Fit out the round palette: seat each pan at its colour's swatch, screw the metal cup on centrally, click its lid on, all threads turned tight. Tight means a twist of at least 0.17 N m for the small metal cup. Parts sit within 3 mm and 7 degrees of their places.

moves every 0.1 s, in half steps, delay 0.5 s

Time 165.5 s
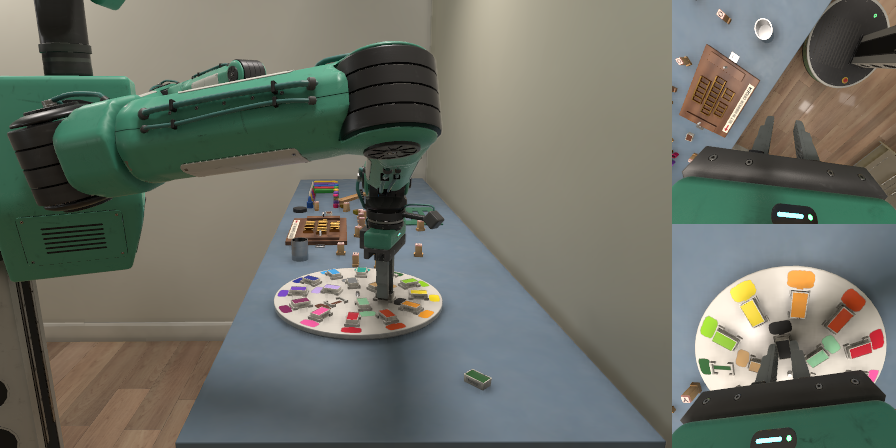C515 R522592464501600500464501407019e513503377 L447545559500600500409500458029e378507619

hold
R498484499
R500468494
R504456480500504500500
R513450461500510500500
R526462427500516500500
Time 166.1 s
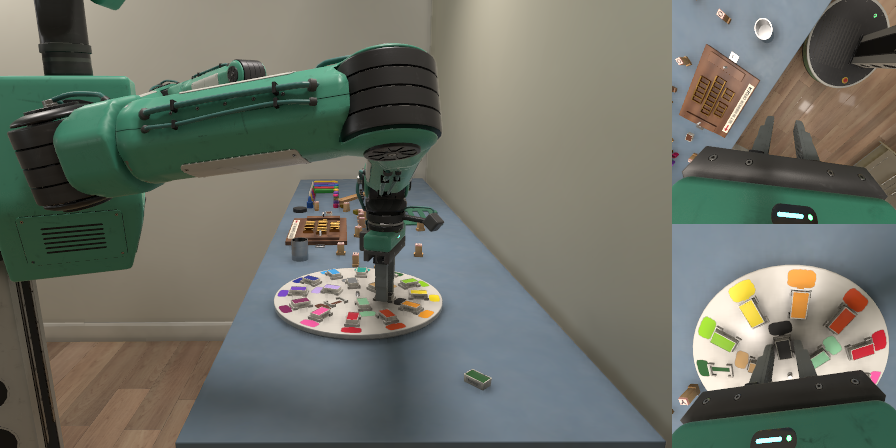C515 R522593464501600500464500407030e513504378 L447545559500600500409500458029e378507619

R537482400500522500500e466498414
R543494386500524500500e460504412
R543498384500524500500e457512415
R543500384500524500500e455512421
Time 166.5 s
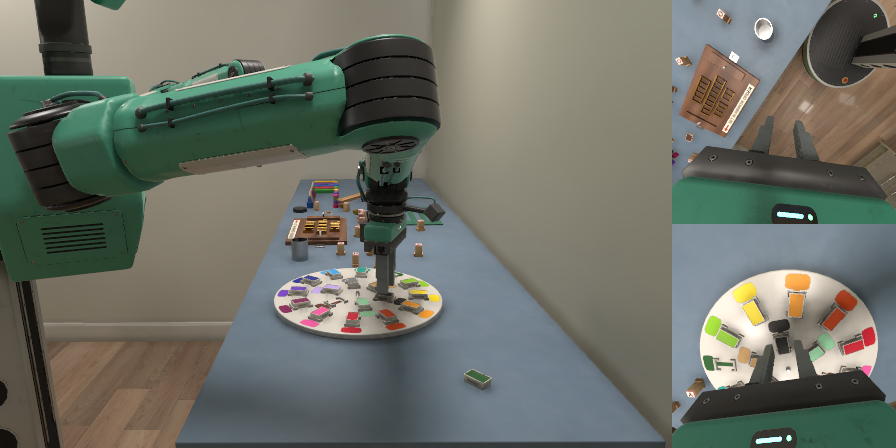C515 R522587462501600500462500407030e512501375 L447545559500600500409500458029e378507619

R543498384500522500500
R542498388499522502500
R539500394497522500500
R533502407498520499500
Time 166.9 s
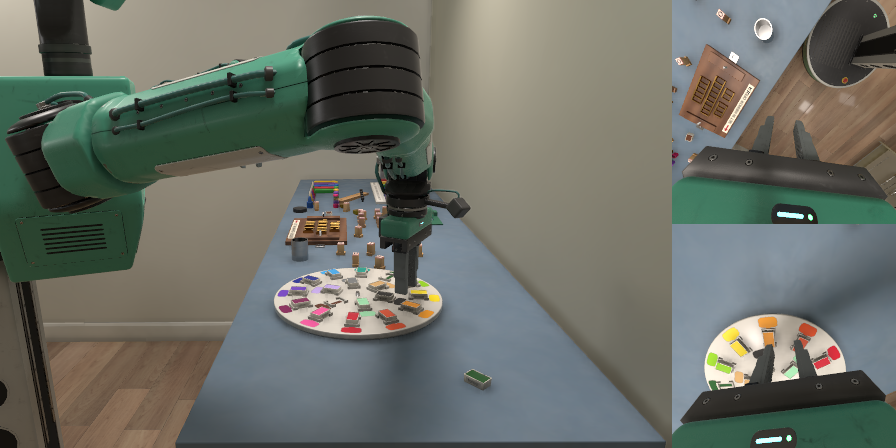C515 R530582442501600500449501414030e504500357 L447545559500600500409500458029e378507619

R526504425498516499500
R518510449500510500500e486504485
R511514469500506500500
R505516488498504499500
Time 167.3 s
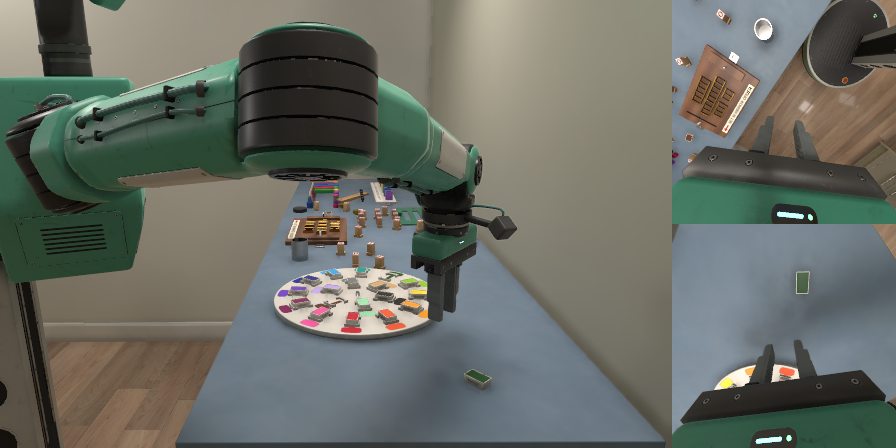C515 R541582414500600501433500426030e491505337 L447545559500600500409500458029e378507619

R500516497
R497510500
R497504500
hold
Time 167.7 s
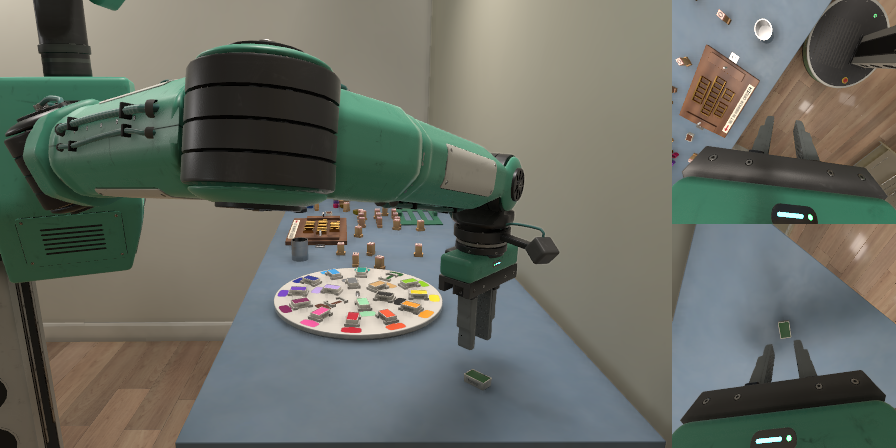C515 R546584400500600500426500433030e487507332 L447545559500600500409500458029e378507619

R499500502
hold
hold
hold
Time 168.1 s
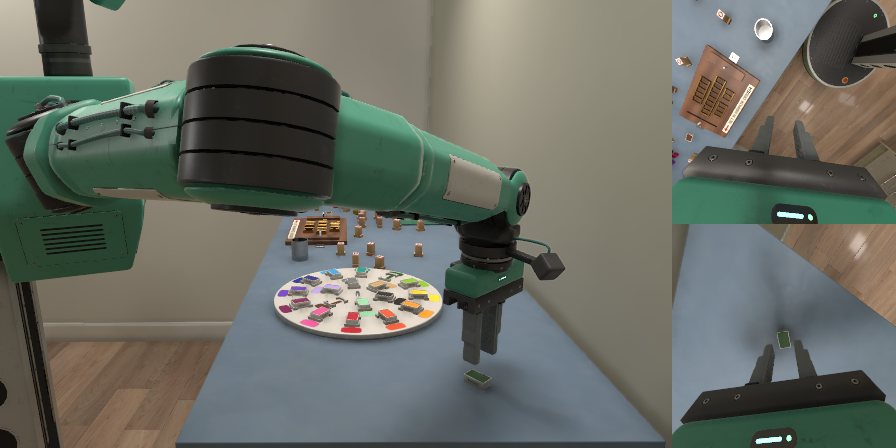C515 R547587398500600500424500435030e487508332 L447545559500600500409500458029e378507619

hold
hold
R497496500
hold
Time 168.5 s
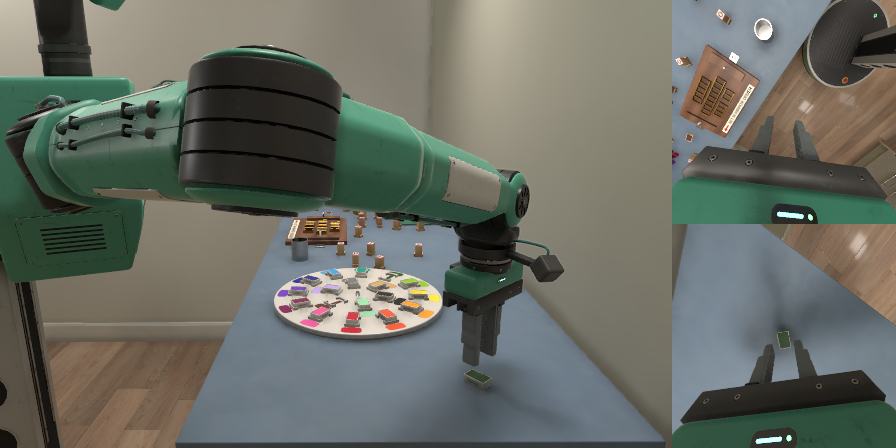C515 R547588398500600500424500434030e487508332 L447545559500600500409500458029e378507619

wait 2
R499512502
R499526502
R498530499
R498528499
R497522500
R497514500
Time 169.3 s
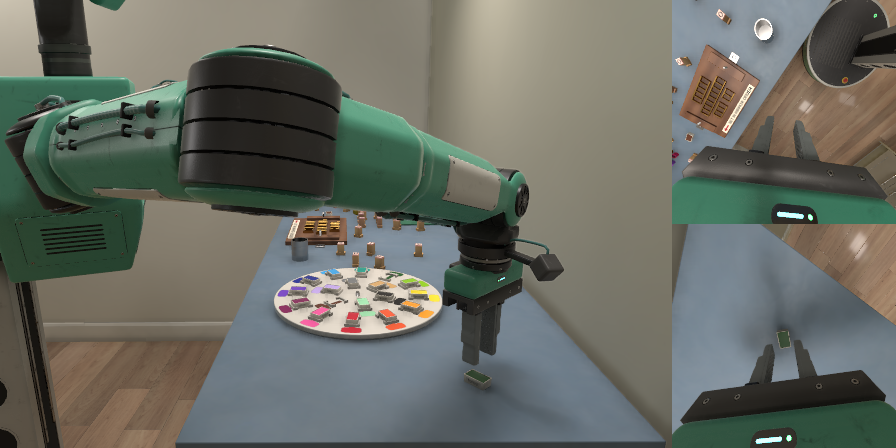C515 R547588398500600500424500434030e487508332 L447545559500600500409500458029e378507619

R498504499
R498500499
R498498499500500500484
hold
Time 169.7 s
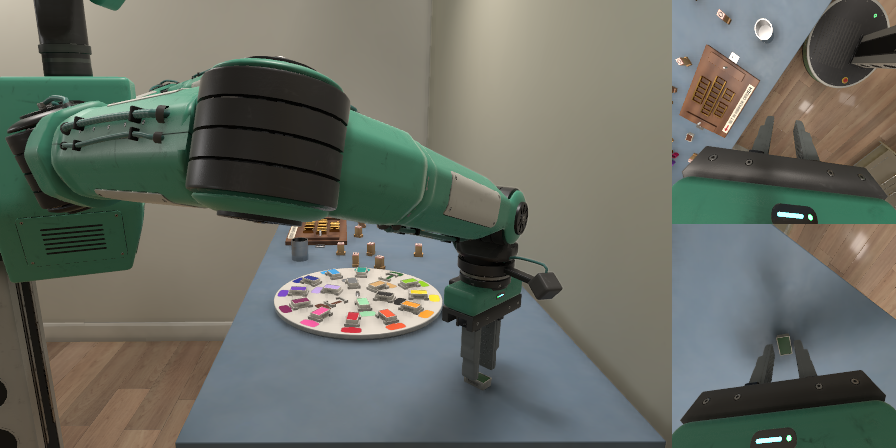C515 R547595399500600500425500434030e489510333 L447545559500600500409500458029e378507619

hold
hold
hold
R497498500500500500494
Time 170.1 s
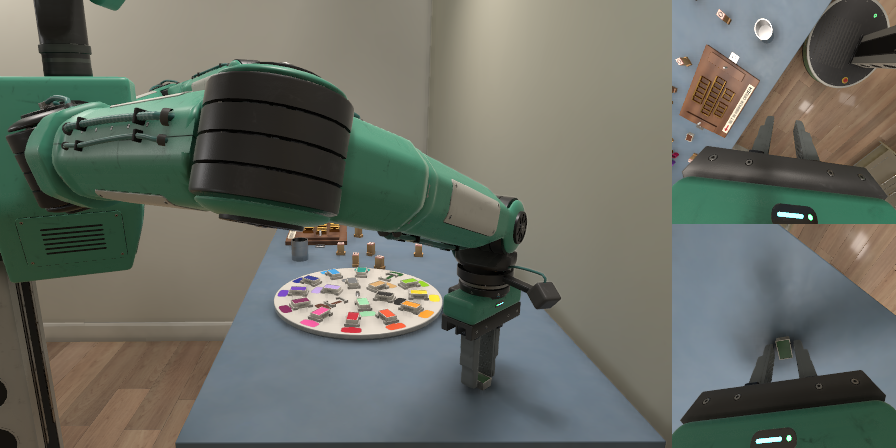C515 R547596399500600500424500434030e489510333 L447545559500600500409500458029e378507619

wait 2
R498484499
R497466500
R496442505501506498500
R494428516500512500500e497478500
R487440555499526502500e520470526
R478462598500540500500e543468554
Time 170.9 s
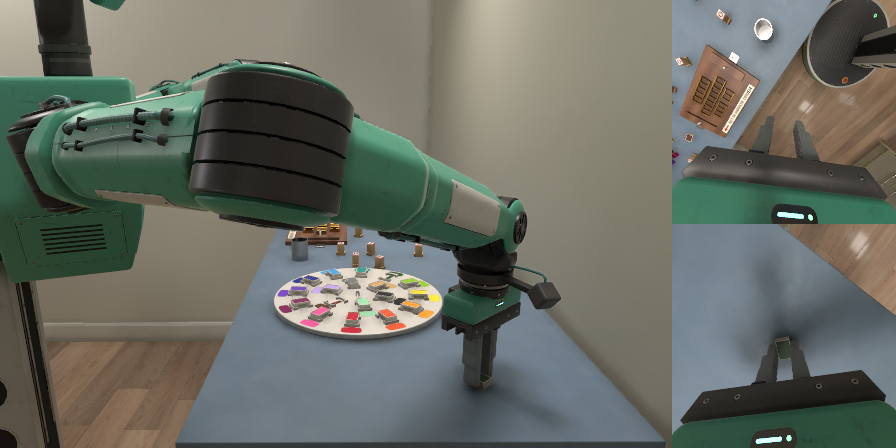C515 R547596399500600500424500434019e489510333 L447545559500600500409500458029e378507619

R473484620500546500500e553474567
R470494623500548500500e556478578
R470498623502550501500e554480584
R470498623503550500500e552482593
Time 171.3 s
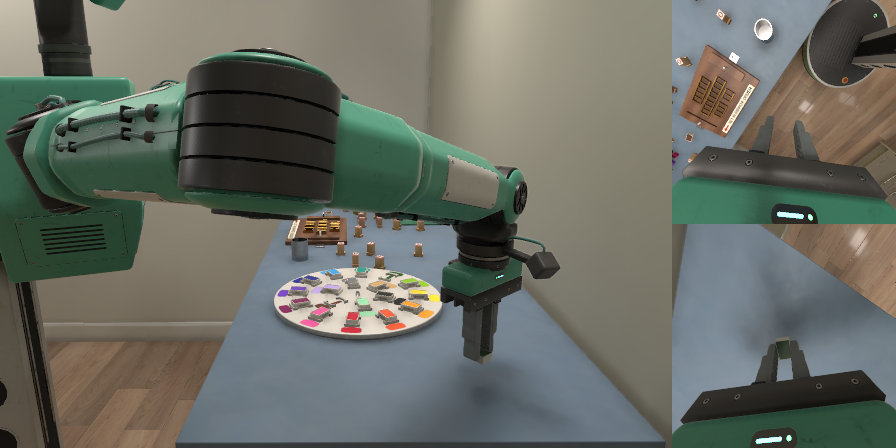C515 R547585400501600500422501438019e487507332 L447545559500600500409500458029e378507619

R470498623501548498500e548484597
R470498623500548500500e544486602
R471498621502548501500e539490608
R471498621503548500500e532492610
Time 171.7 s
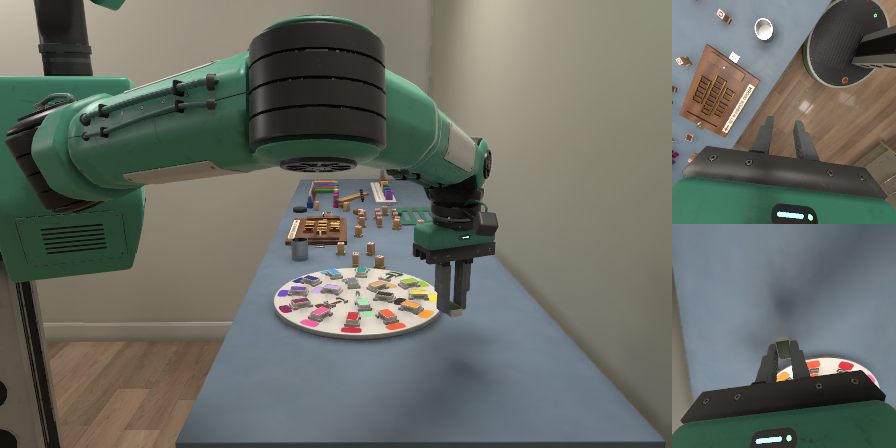C515 R542580424500600499405500467019e498501346 L447545559500600500409500458029e378507619

R470498620501548498500e525494612
R471500615501548498500e518496614
R474508602500542500500
R480516581500534500500
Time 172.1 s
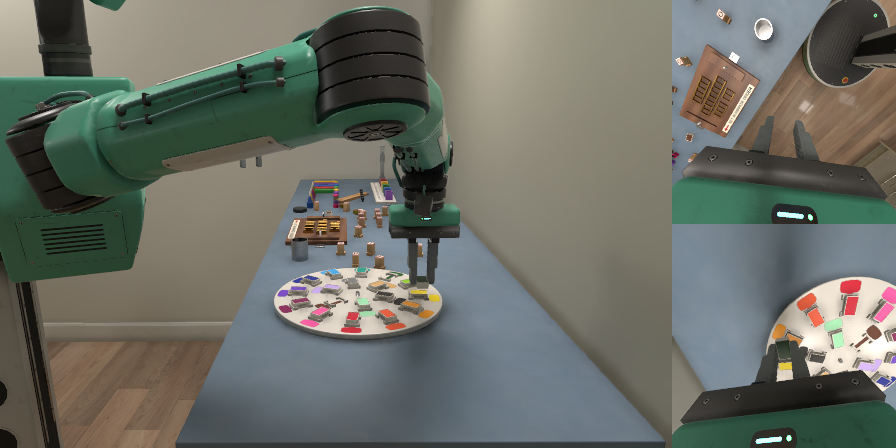C515 R535580452500600499400500505019e508497368 L447545559500600500409500458029e378507619

R488524550501526498500
R493528523503516500500
R498524506503508500500
R498520499
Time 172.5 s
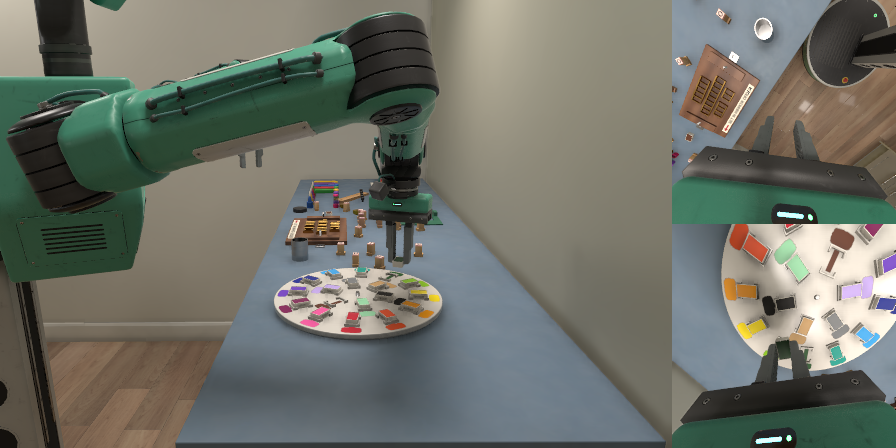C515 R528581481500600500410500544019e514495398 L447545559500600500409500458029e378507619

R500512497
R500506497
hold
hold
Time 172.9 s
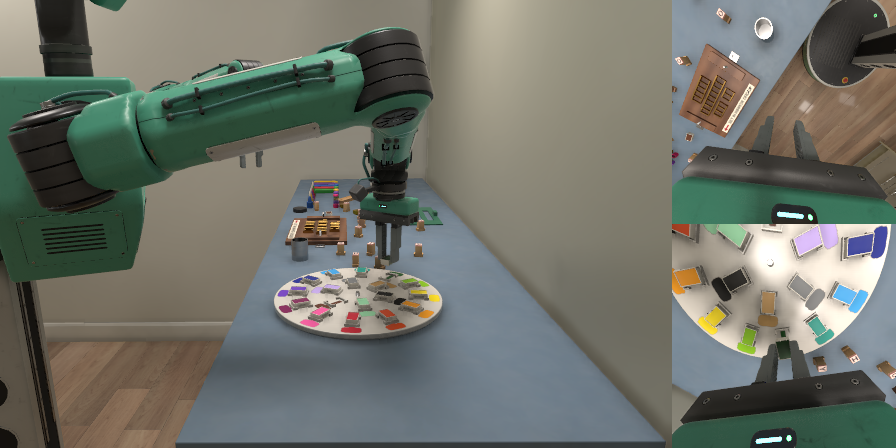C515 R526586492500600500419500559019e515498406 L447545559500600500409500458029e378507619

hold
hold
hold
R498500496
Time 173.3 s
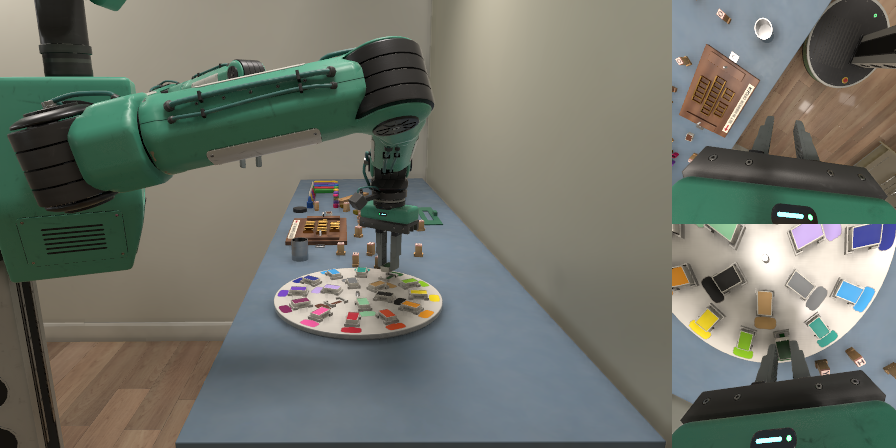C515 R526589492501600500419500559019e515499406 L447545559500600500409500458029e378507619

hold
hold
hold
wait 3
R500502497
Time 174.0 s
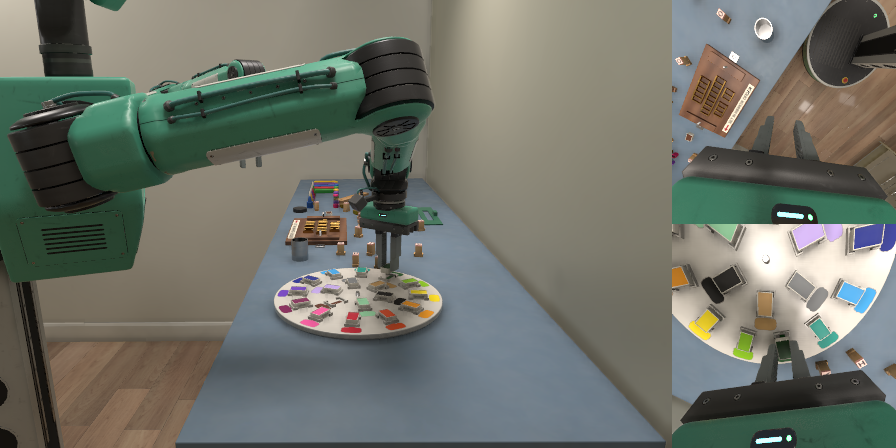C515 R526589491501600500419500559019e515500406 L447545559500600500409500458029e378507619

R501508496497500500500
R501512496
R498512499
R498510499
R500506497500500500511
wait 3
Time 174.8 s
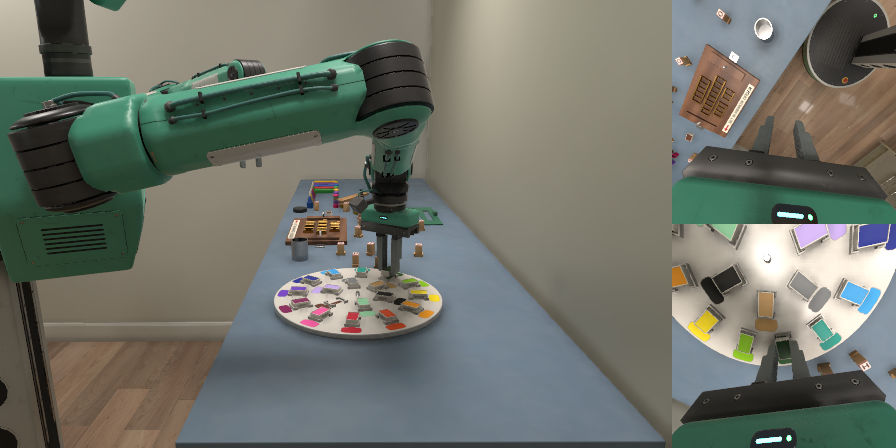C515 R527591491500600499419501559019e515501407 L447545559500600500409500458029e378507619

hold
hold
R497484497 L505502510
R497468497 L513508522500502500500
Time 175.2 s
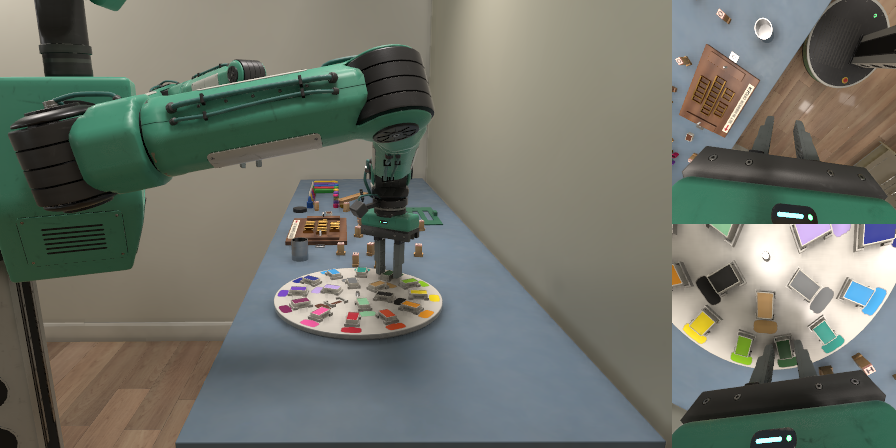C515 R527593491500600499419501559030e515502407 L447545559500600500409500458029e378507619

R498446499501502498500 L521518540500506500500
R498428496500504500500e492462491 L531526556501508498500
R498404493502506501500e488450487 L540532572501508498500
R498388490502510501500 L548536585500510500500
R496382483500512500500 L553540591501512498500
R492384472500510500500 L555540595501512498500
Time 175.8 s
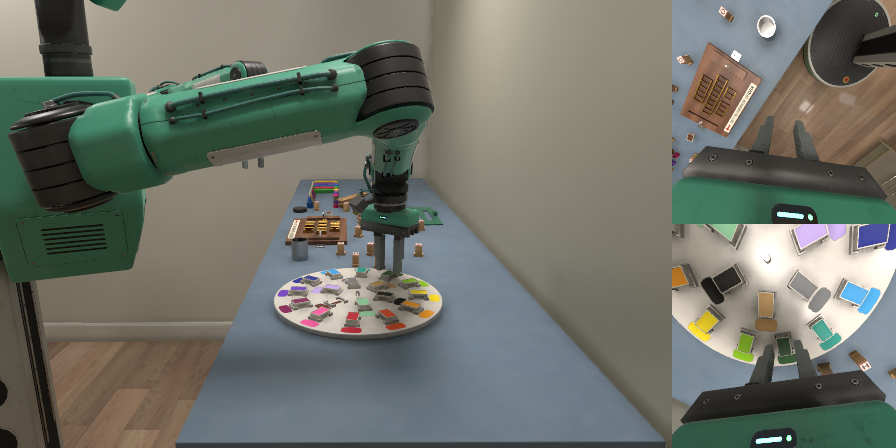C515 R527589491500600499419501559030e515500406 L448546562500600500409500459029e377508619

R491394450500510500500 L555540595501512498500e518508500
R488412426499512502500 L555542595501512498500e527506500
R482446402499512502500 L555540595503512497500e537506497
R479480387500510500500e473494394 L555540595503512497500
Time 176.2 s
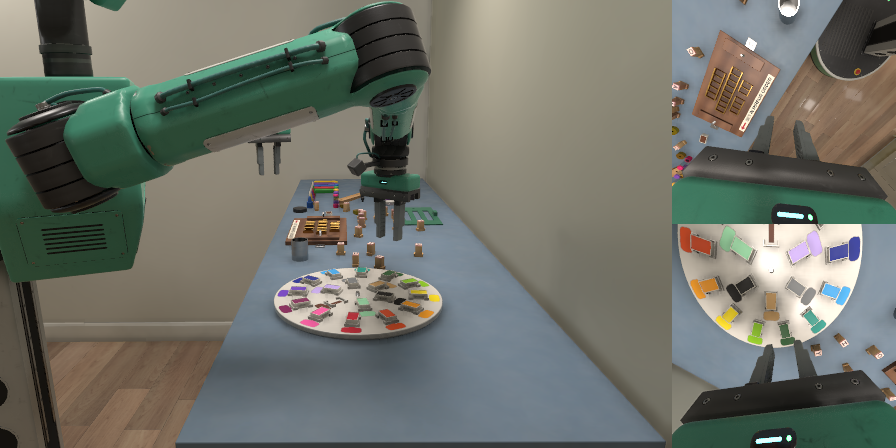C515 R527570490500600500422500563030e512489402 L457553578500600499406499465029e375512620

R480498377500510500500e470504389 L556538597501510498500
R479500375499512502500e464512386 L558540595501510498500
R477502377499512502500e458522389 L555542593504512498500
R479500378500510500500e450528387 L550538589504512498500
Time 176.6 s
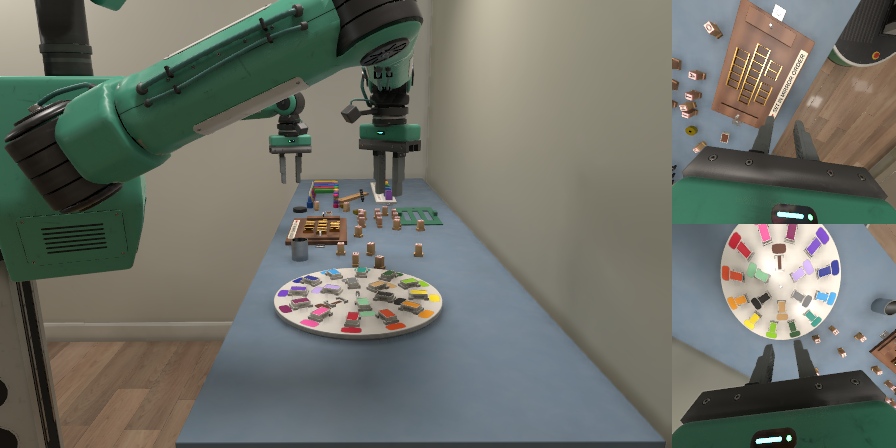C515 R524545477500600500429501570030e506477384 L471564602500600499403499475029e380515620

R477500377500510500500e444536393 L543532575501510498500
R477502377499512502500e439544396 L535528557501506498500
R479502375499512502500e434552402 L524524537503504497500
R479500375499510502500 L514522520503504497500
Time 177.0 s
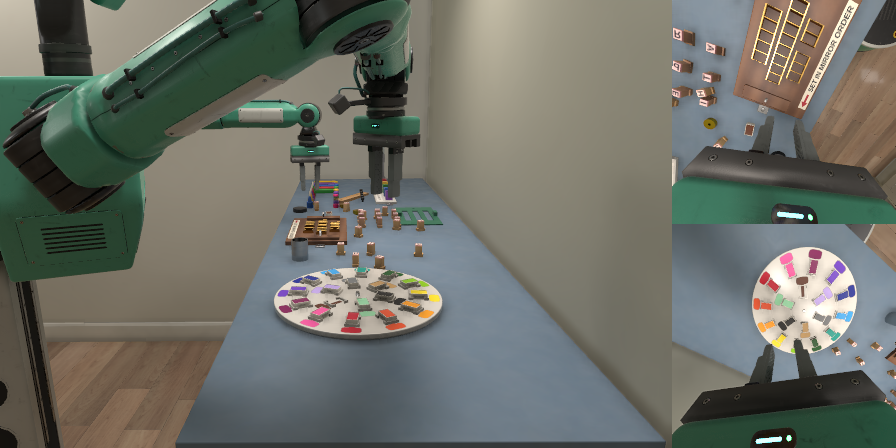C515 R520544454500600500434500575030e500478364 L482572622500600499402500482029e388516619

R476500378499510502500 L506518508501502498500
R478500385500510500500 L502516501
R483500401498510499500 L501510498
R486502419497508500500 L498504499
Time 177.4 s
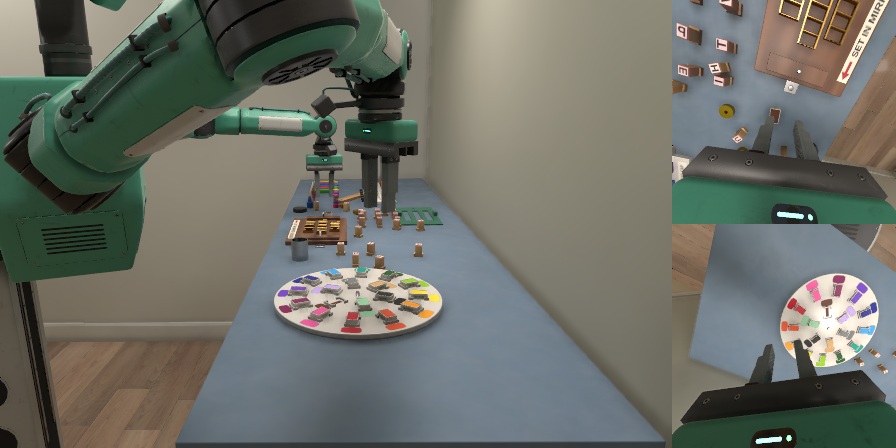C515 R515544425500600501442500581030e483489333 L492581640500600500401500490029e402519616

R489500440499506502500 L498502499
R493500457499504502500
R495500469
R494500479497502500500
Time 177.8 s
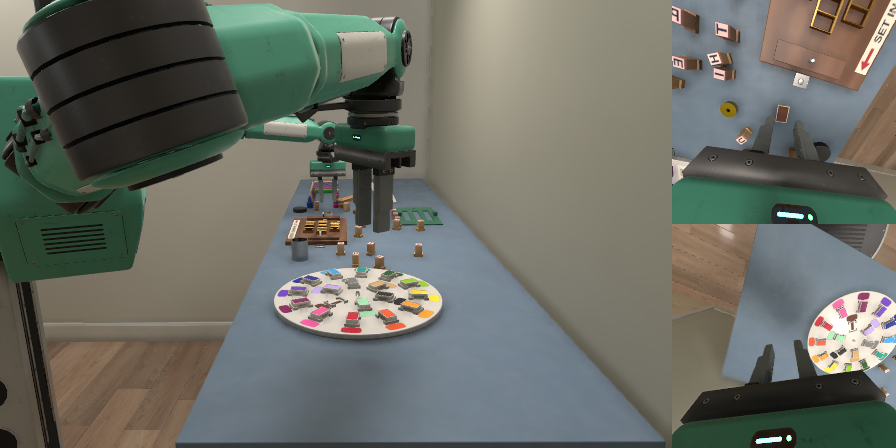C515 R511544402500600501448499585030e470502319 L493585642500600500400500491029e404521616

R496498486
R498498490
hold
hold
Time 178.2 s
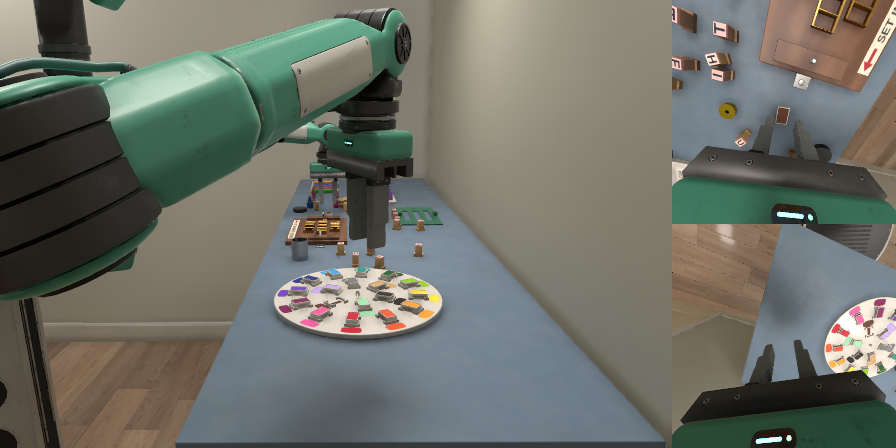C515 R509544388500600501452499588030e460513312 L493586641501600500400501491029e404521616

hold
hold
hold
R496500502
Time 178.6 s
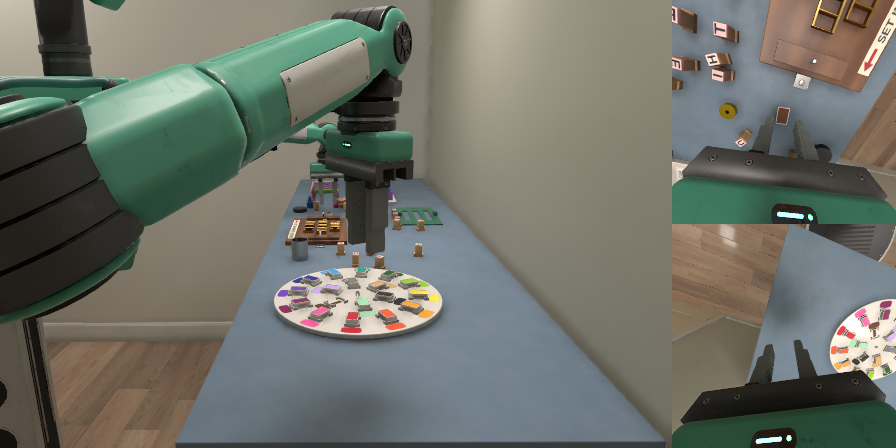C515 R508544384500600500453500588030e458515311 L493586641501600500400501491029e404521616

hold
hold
R498498499
hold
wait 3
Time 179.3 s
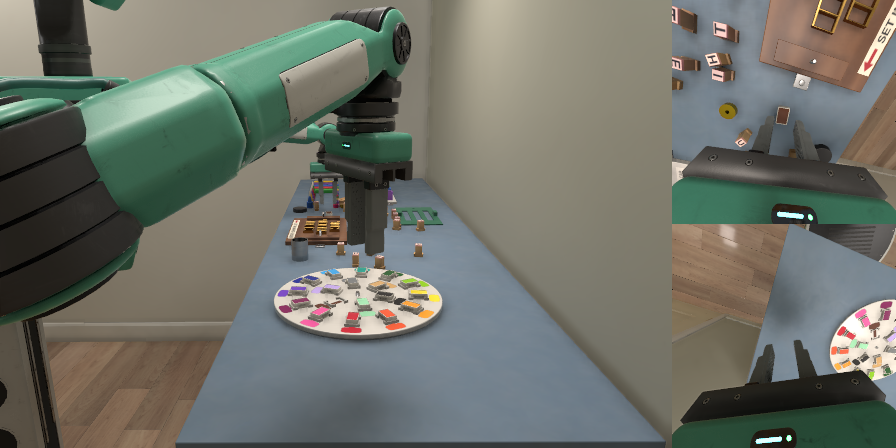C515 R508545385500600500453500588030e458515311 L493586641501600500400501491029e404521616

hold
L500512503
L502526504
L500530503
L499528502
L497520500
L498512499
L498504499
hold
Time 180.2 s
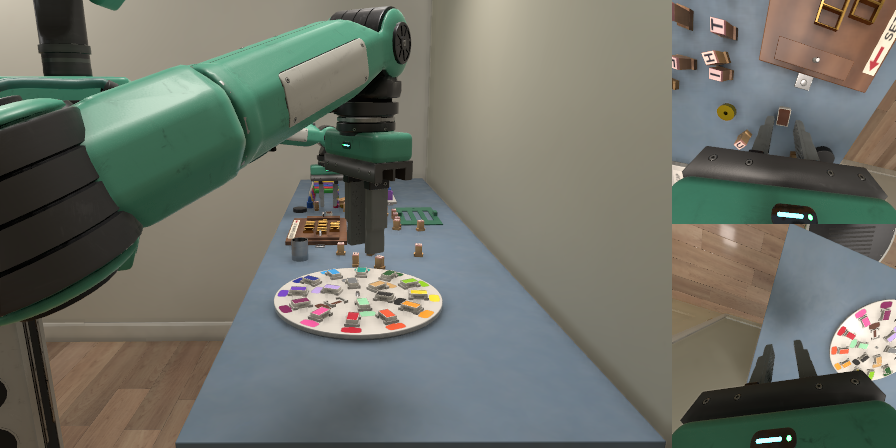C515 R508545384500600500453500588030e458515311 L494589642501600500400501491029e405522615

L497498500500500500484
hold
hold
hold
